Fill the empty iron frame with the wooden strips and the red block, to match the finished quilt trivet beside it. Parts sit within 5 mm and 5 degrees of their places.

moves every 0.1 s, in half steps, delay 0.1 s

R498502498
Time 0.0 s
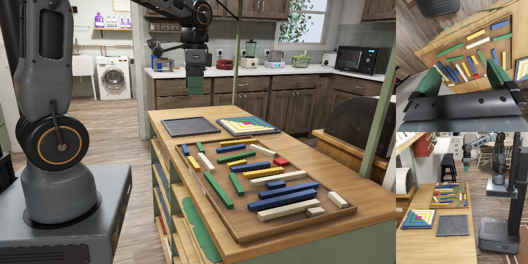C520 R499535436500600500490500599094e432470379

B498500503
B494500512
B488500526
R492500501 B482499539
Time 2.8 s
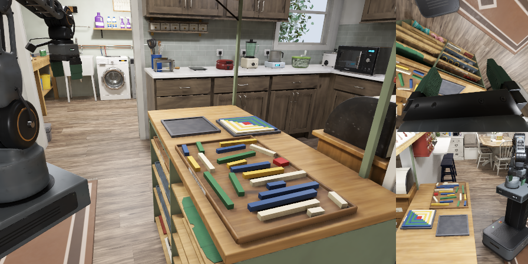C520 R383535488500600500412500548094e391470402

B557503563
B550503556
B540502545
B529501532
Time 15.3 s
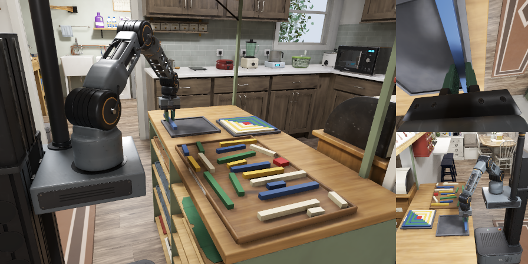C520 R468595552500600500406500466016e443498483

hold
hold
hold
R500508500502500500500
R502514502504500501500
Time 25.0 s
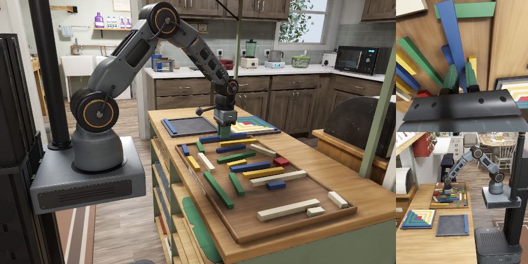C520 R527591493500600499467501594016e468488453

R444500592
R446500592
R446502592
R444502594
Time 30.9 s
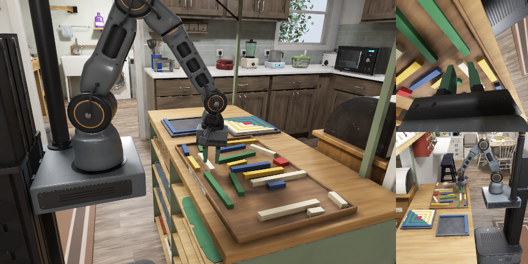C520 R514592436500600500400500508025e457476430

R513506401498464500500
R509512420498464500500
R506516438500464500500
R503518465500470500500
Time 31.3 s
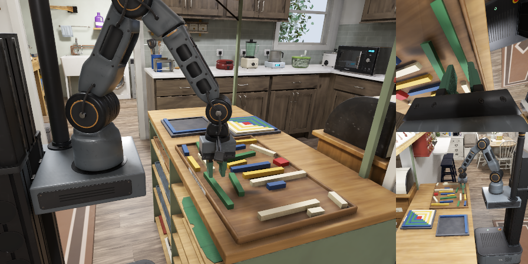C520 R517594417500600500402500480025e459477422

R502518486498476498500
R499512496498486498500
hold
hold
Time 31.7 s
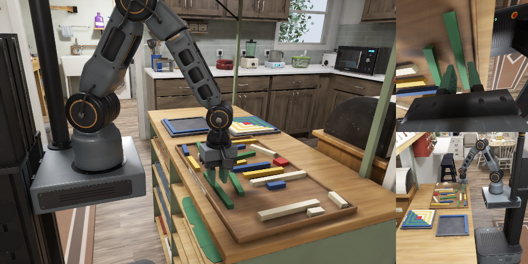C520 R517597414500600499406500466025e462479420

R500518498
R500534498
R500530498
R498514500
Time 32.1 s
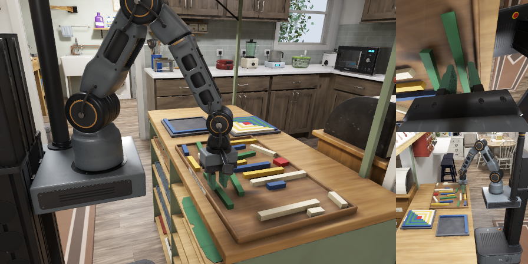C520 R517601414500600499406500466025e465480420

hold
hold
R498500498500500500474
hold
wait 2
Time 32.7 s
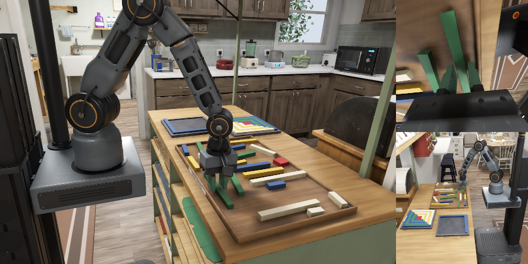C520 R518602414500600499406500466025e466481420

hold
hold
R498498498
R496482501
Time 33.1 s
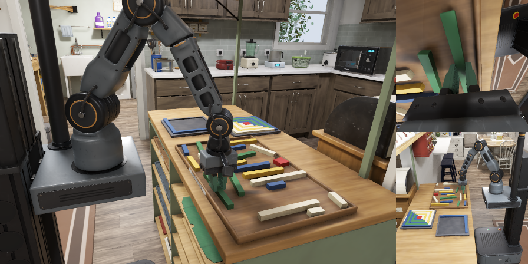C520 R518602414500600499406500466017e466481420

R495466507
R486460529
R478464554
R471472582
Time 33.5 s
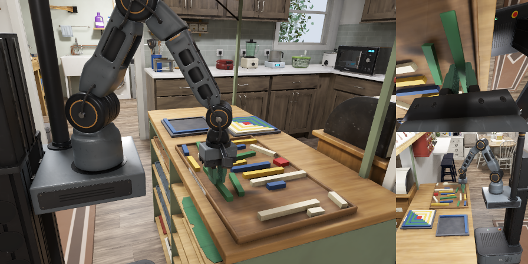C520 R517596417501600499406500466016e461478422

R465482599
R462494605
R462500605
R462502605
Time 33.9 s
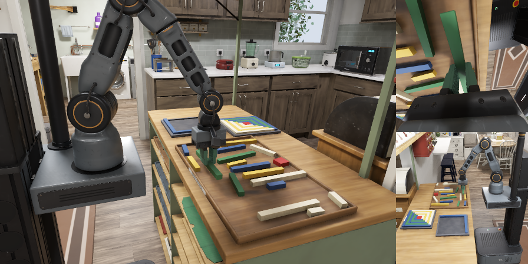C520 R510591437501600498406500466016e453475429

R462500605
R460500608
R460502608
R460502608
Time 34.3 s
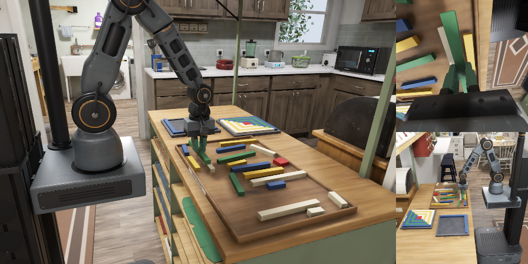C520 R503591460501600498406500466016e451474437

R462502607
R462502607
R463502609
R461502610
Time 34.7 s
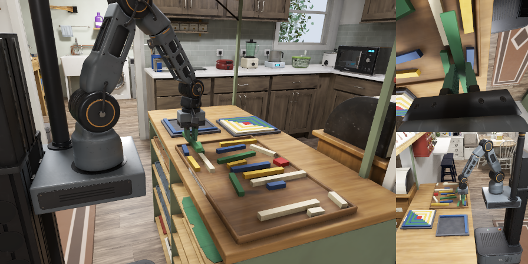C520 R495591483501600499406500466016e450476446

R460502608
R462502607
R462502607
R462502607
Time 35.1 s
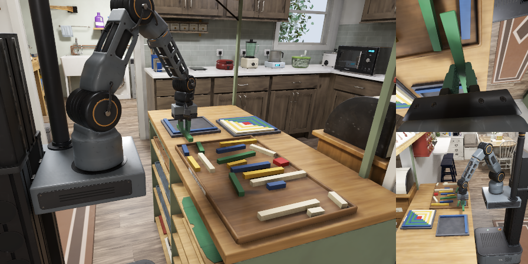C520 R488591506501600499406500466016e449480457

R462502607
R461502610
R462504605
R463504601
